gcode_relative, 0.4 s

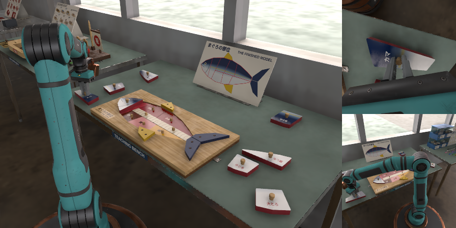R 505 416 31, 0 0 -100, -23 97 0, 15. Base. Camera -371 -709 663, 72 49 -49, 55 -83 -3

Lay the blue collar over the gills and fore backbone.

G91 G1 X-0.7 Y-0.5 Z33.5 A0.0 B0.0 C0.0 S0.0
